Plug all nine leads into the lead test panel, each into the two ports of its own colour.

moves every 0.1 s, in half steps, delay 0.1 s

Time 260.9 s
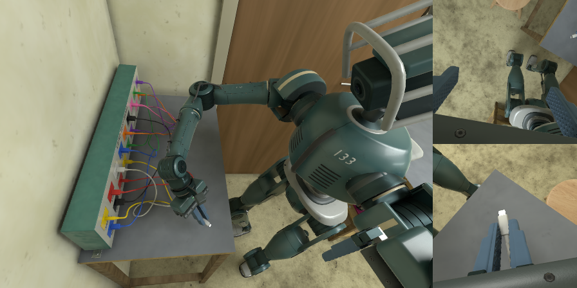C550 R516665311547579462439499421011e507617405 L558578253500600500465500594110e622554228

R465440574500572498500e530460624
R461448580498576498500e543458621
R459454584498582500500
R457460588498586498500
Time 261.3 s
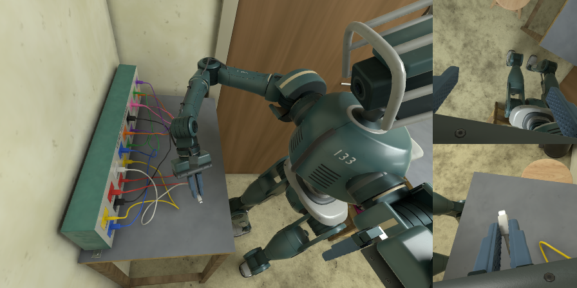C550 R509652326523579443408499461011e513609431 L558578253500600500465500594110e622554228

R457464588500588498500
R454470589500588498500
R454472591498588500500
R452474593498588500500
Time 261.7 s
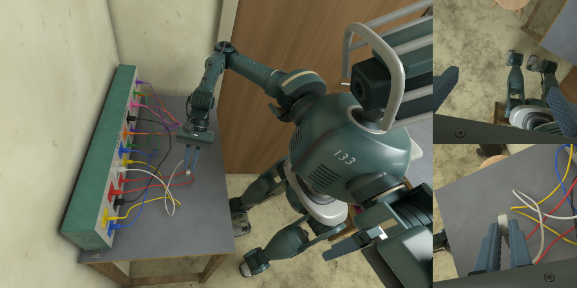C550 R500645345486578439402499522011e527603451 L558578253500600500465500594110e622554228

R450476595498586500500
R448478597498584500500
R448480597498580500500
R448484595500572500500
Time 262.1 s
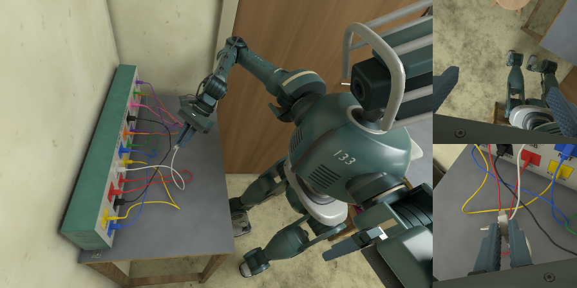C550 R490640365453577457433500574011e537602460 L558578253500600500465500594110e622554228

R446488595500564500500
R444494593500556500500
R442498593500548500500
R441502587500536500500
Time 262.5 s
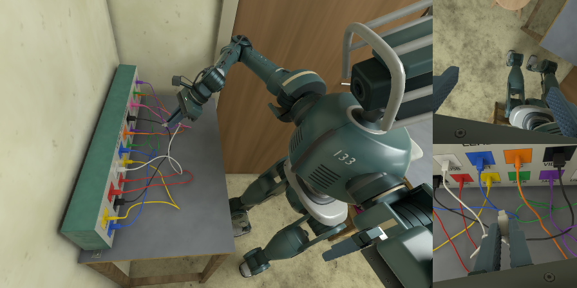C550 R479637384439577482473501596011e541601463 L558578253500600500465500594110e622554228

R437510584500524500500
R431520576
R430532566502504500500
R431548554
